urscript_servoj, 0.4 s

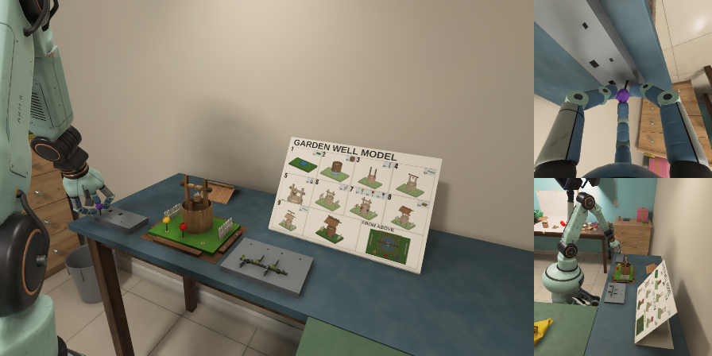R joints -45 15 127 -70 15 -8, 341 315 56, 39 20 -90, -46 89 0, 22, tips 0 -18 147, 17 10 147, -17 10 147. Torso joints 184. Base. Camera -148 -398 454, 87 31 -37, 35 -94 4
servoj([-0.7793, 0.2579, 2.2156, -1.2288, 0.2598, -0.1451])
rq_move(215)
set_thumb([0.000, -0.018, 0.147])
set_index([0.017, 0.010, 0.147])
set_middle([-0.017, 0.010, 0.147])
set_torso([0.184])
set_base([0.000, 0.000, 0.0000])

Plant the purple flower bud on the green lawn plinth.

rq_move(233)
set_thumb([0.000, -0.014, 0.146])
set_index([0.013, 0.007, 0.146])
set_middle([-0.013, 0.007, 0.146])
